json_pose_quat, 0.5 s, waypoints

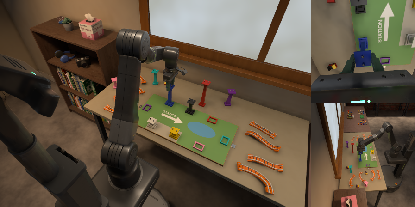R 605 53 960, 1 1 -100, -100 0 -1, 40. Base. Camera -216 -359 1706, 61 39 -70, 52 -86 -2
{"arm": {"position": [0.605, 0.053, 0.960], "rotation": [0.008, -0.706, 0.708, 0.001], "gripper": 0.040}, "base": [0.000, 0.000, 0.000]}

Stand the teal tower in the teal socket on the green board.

{"arm": {"position": [0.605, 0.054, 0.967], "rotation": [0.009, -0.706, 0.708, -0.001], "gripper": 0.060}}
